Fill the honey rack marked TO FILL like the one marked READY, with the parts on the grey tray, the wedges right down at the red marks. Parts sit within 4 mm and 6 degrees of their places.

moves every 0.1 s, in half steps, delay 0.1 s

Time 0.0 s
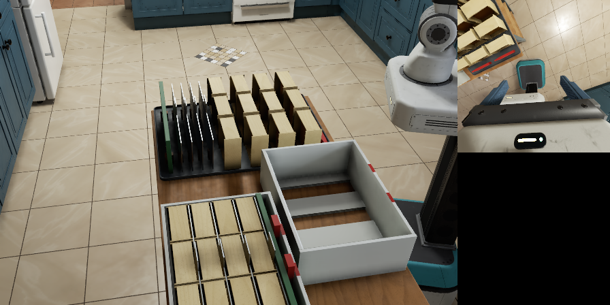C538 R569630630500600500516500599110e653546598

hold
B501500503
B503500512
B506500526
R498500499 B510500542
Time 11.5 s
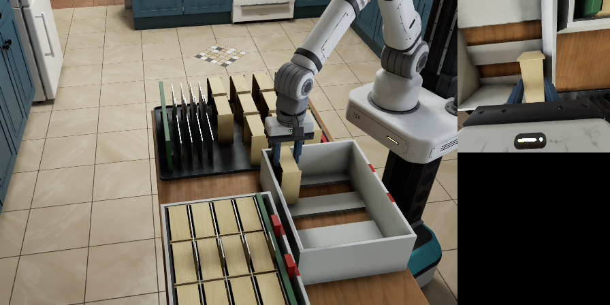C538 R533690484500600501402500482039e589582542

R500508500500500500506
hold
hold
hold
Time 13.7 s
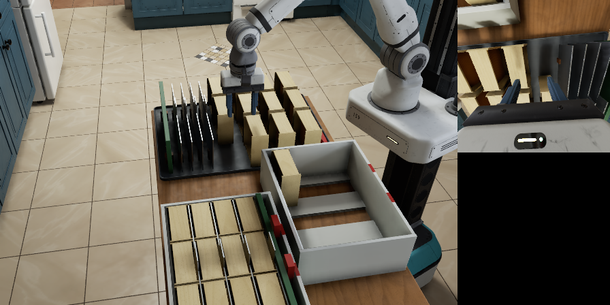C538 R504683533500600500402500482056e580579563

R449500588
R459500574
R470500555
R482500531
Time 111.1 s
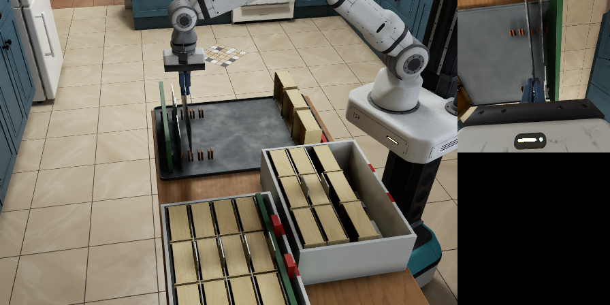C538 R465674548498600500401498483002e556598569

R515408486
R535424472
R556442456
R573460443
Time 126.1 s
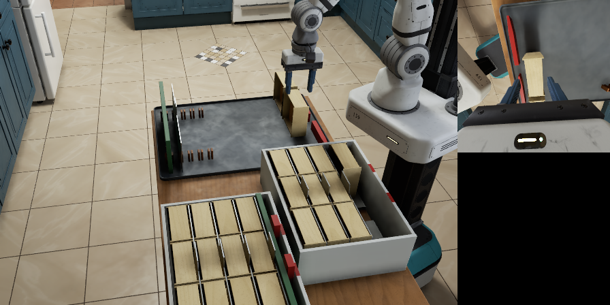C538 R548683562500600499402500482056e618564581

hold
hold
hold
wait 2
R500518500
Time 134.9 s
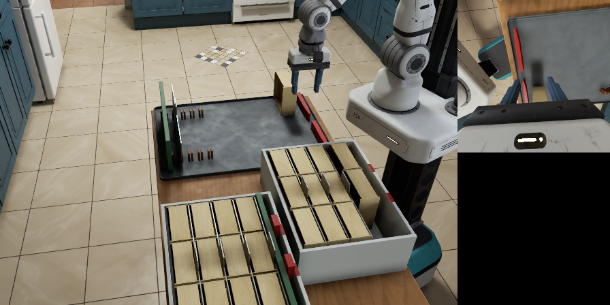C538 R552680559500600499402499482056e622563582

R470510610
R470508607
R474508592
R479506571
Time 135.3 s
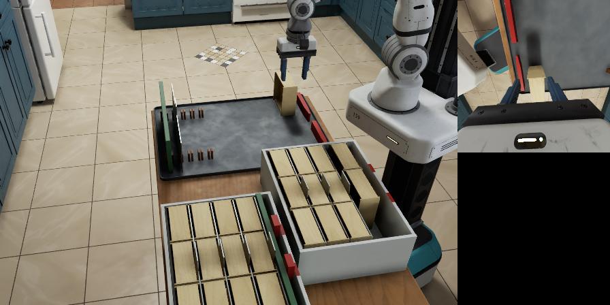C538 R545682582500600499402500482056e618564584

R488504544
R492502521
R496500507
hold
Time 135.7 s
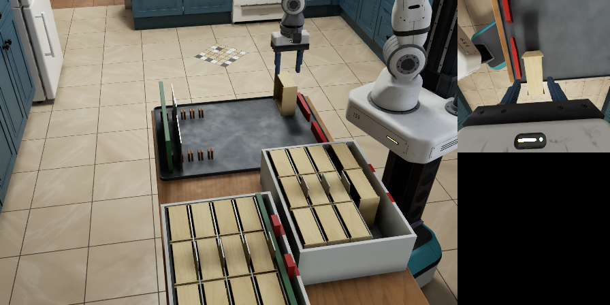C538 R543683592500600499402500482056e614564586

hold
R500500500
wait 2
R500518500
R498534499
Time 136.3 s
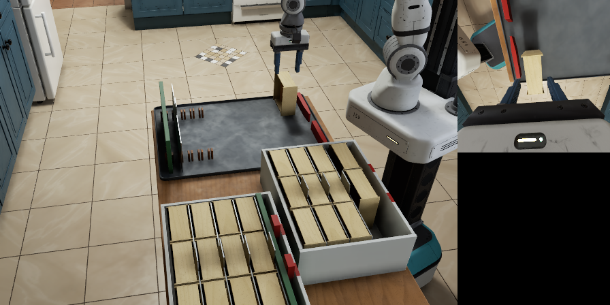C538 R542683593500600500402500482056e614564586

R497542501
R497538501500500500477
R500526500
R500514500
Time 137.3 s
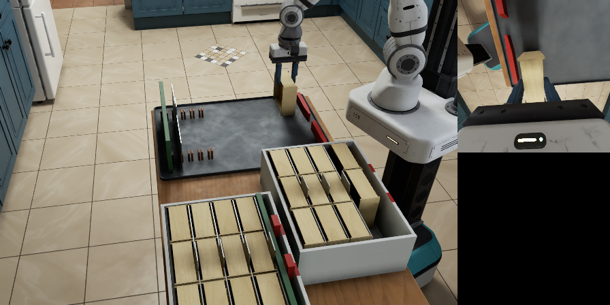C538 R542693593500600500402500482039e606566587

R500456500
R503428495
R504408489
R507400476
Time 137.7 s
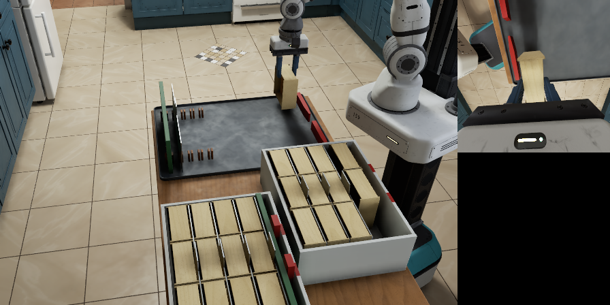C538 R542684592500600500402500482039e613565586

R511404462
R513418443
R518434425
R520454410
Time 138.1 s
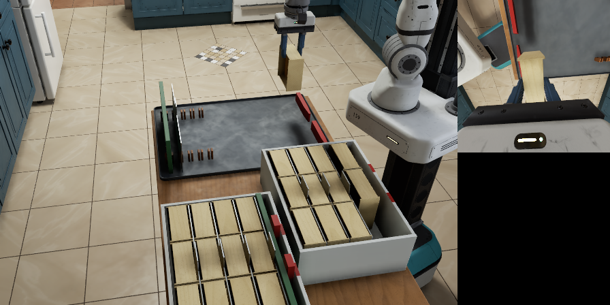C538 R544664584500600500402500482039e628563584

R523474402
R523490398
R524498396
R524500396
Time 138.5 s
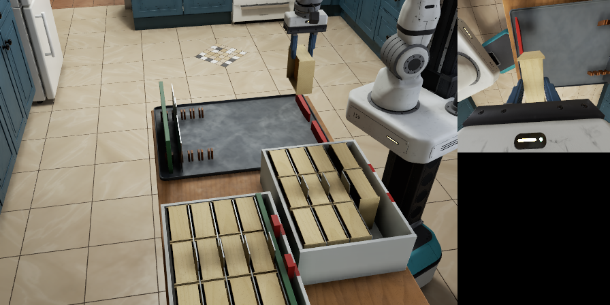C538 R549657564500600501402500482039e634563585

R524502396
R524502396
R524502396
R525502394
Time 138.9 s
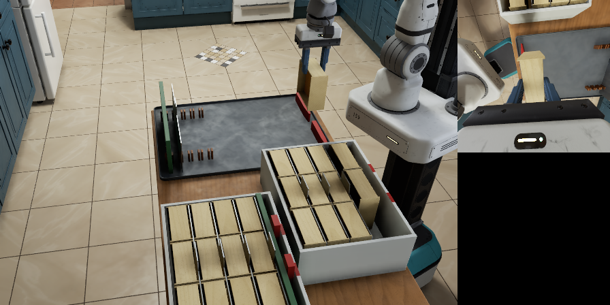C538 R555656541500600501402500482039e631563585

R525502394
R525502394
R522502395
R522502395
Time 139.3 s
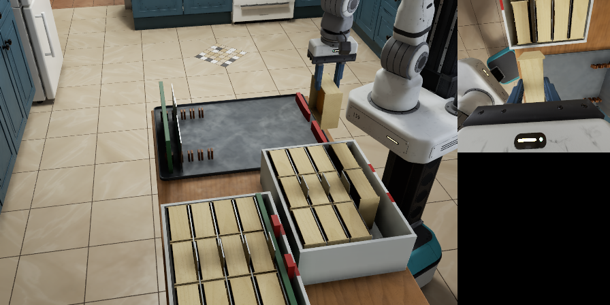C538 R561656519500600501402500482039e624563579

R525502394
R525502394
R523502393
R522502395
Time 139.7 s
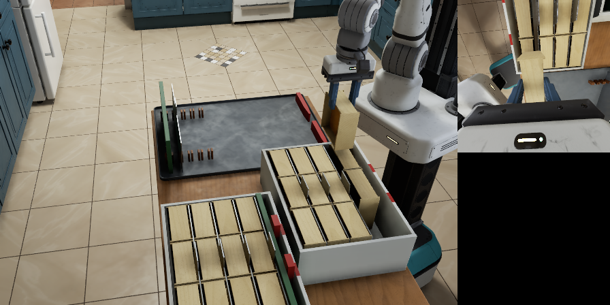C538 R567656496500600501402500482039e618565568

R524502396
R524502396
R524502396
R524500396
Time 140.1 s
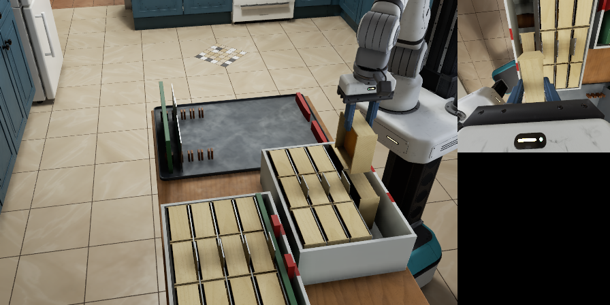C538 R572656474500600501402500482039e613570553

R524500396
R524500396497502501500
R525502399
R520510419498500499500
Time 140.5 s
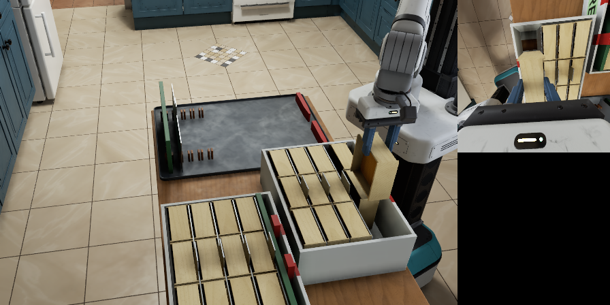C538 R578657451500600501402500483039e611578536

R514518441
R506518469
R503512490
hold
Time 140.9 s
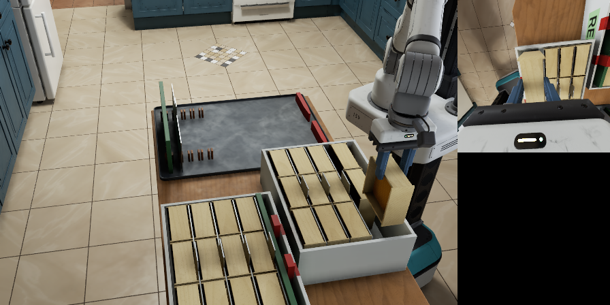C538 R581660437500600500401500483039e610585525

hold
R500500500
hold
hold
R500516500
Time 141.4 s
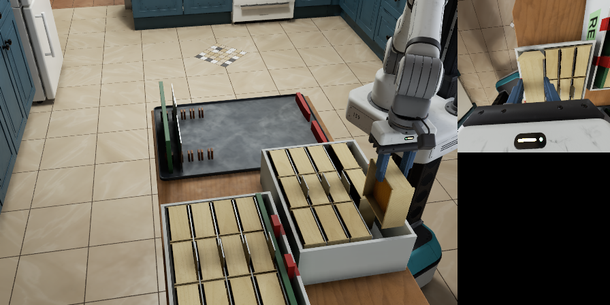C538 R581660437500600500402500483039e610585525

R501534498499498502500
R503546499
R501554503
R499572502
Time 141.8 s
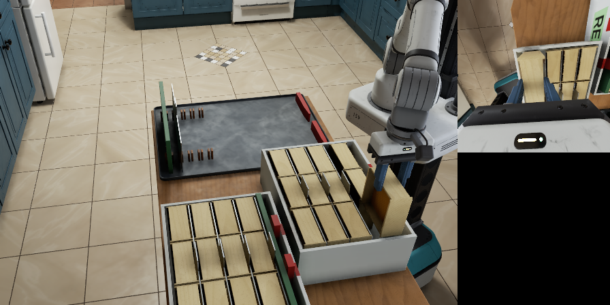C538 R582668437499600499402499482039e610586524

R498588499
R500588500
R502576501
R500550500
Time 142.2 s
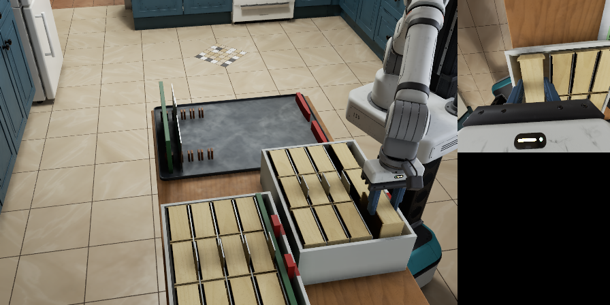C538 R581686437499600500402499482039e608589520

R500526500500500500510
R500510500500500500506
hold
hold
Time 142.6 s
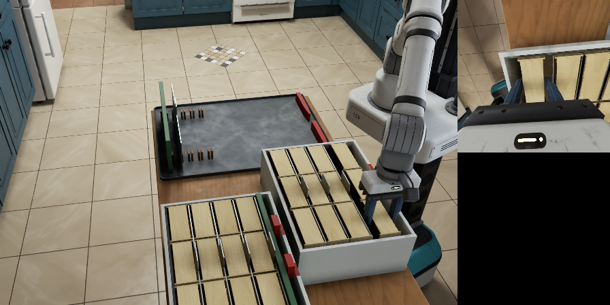C538 R581692437499600500402499482045e607592518

hold
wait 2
R500480500
R498460503
R488446512
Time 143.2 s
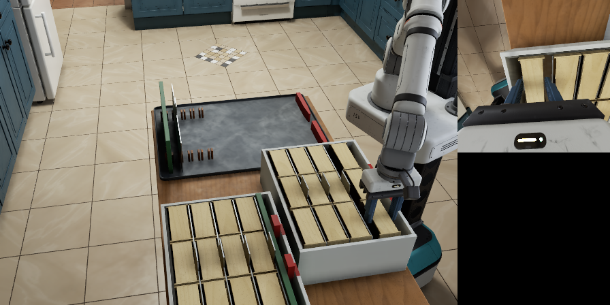C538 R581689437499600500402499482045e607591518

R474444524500500500473
R450456545
R430472564
R421486572
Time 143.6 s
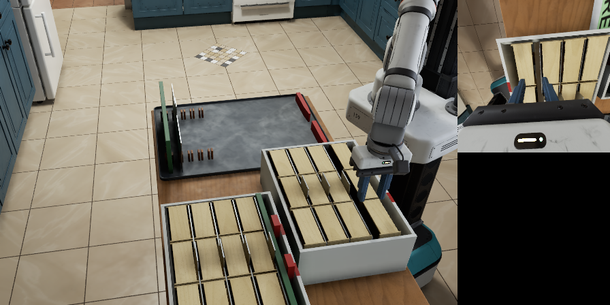C538 R574679445499600499402499482030e606586525

R420496574
R420500574
R420500574
R420500574
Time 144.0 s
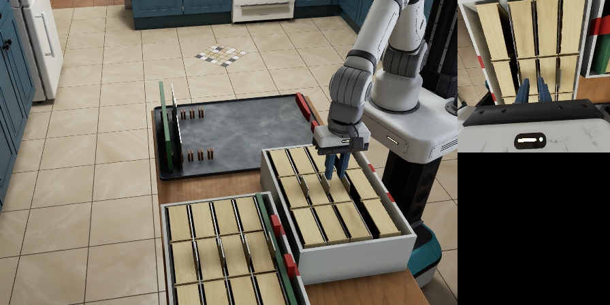C538 R556678460500600499402500482018e600582534

R420500574
R420500574
R419498571
R419500571
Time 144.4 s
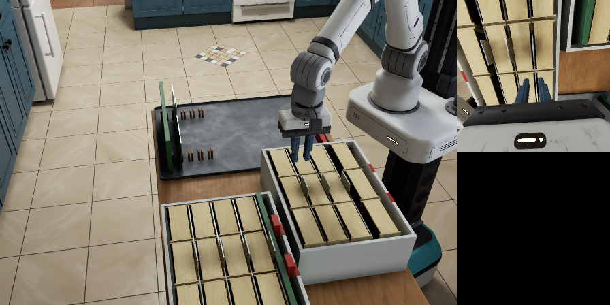C538 R538678476500600499402500482018e594580541

R420500574
R420500574
R420500574
R420500574502502501500
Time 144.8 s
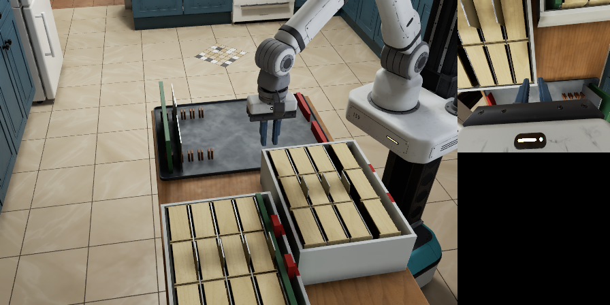C538 R520678492500600499402500482018e586581547

R418500573
R419500571
R421500572
R420500574
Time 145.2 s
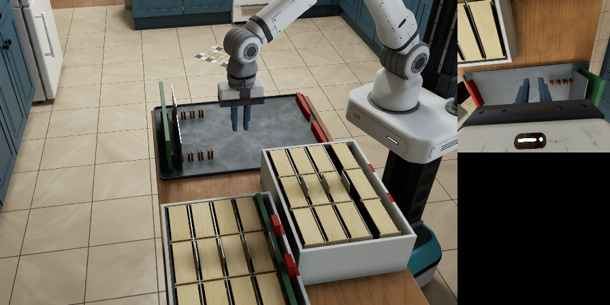C538 R502678507500600499402500483018e578584552

R420500574
R420500574
R418500573
R418500573
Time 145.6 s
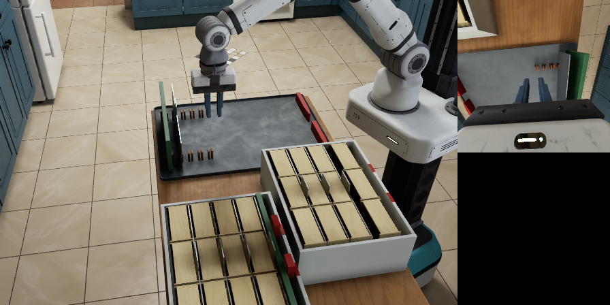C538 R484678523500600499402500483018e568589558

R421500572
R421500572
R422500570
R432500560
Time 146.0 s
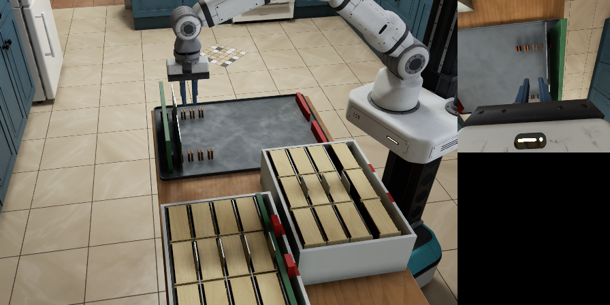C538 R467678538500600499402500483018e556599563

R449500547
R470498527
R486500513
hold
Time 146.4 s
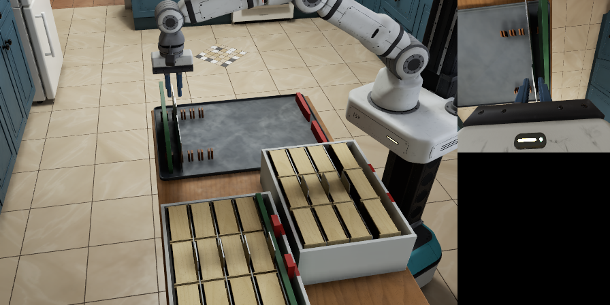C538 R457678547500600499402500483018e548608568

hold
hold
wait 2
R504516498
R505534496
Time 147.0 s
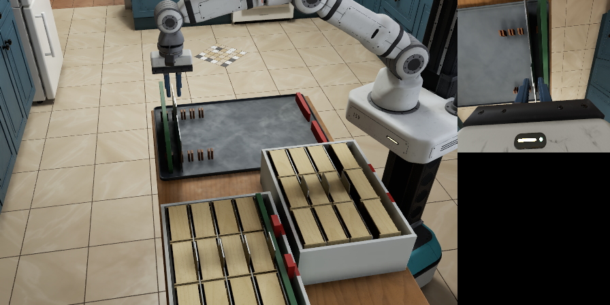C538 R457679547499600499402499483018e548608568

R503544495
R501542498500500500482
R502528501
R502514501
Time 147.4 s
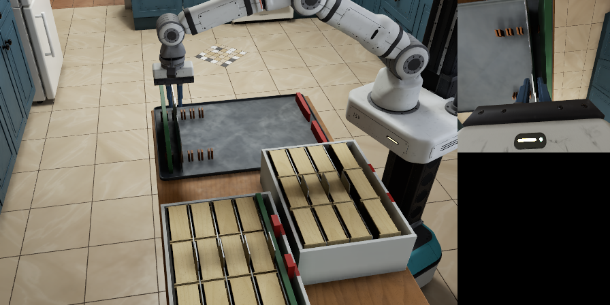C538 R457688546500600500402500483011e547609567

hold
hold
hold
hold
R500480500
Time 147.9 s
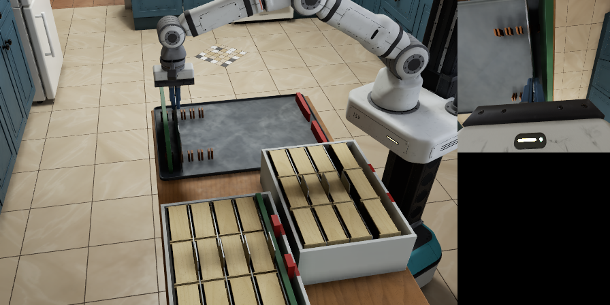C538 R458688546499600499402499482002e547609567

R500456500501500498500
R503422499
R506398497
R517388491
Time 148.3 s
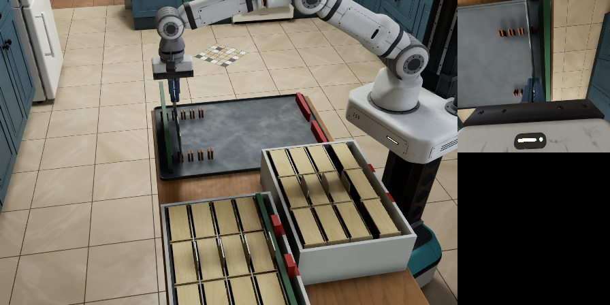C538 R458680546500600500402500482002e548608567

R529394482
R545406471
R560420461
R577442452
